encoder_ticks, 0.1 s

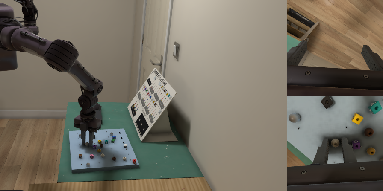R joints 86 77 -126 110 -52 -13 -95, 335 -374 35, 0 0 -100, 56 -83 0, 25. L joints 3 121 0 127 -72 26 131, 350 373 320, 0 0 -100, 0 100 0, 110. Torso joints 809. Base. Camera -267 -1477 764, 59 72 -36, 79 -61 8
3030,2925,615,3296,1453,1897,962,25,2079,3430,2048,3494,1229,2349,3533,110,809,0,0,2048

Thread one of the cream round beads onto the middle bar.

3030,2925,615,3296,1453,1897,962,0,2079,3430,2048,3494,1229,2349,3533,110,809,0,0,2048
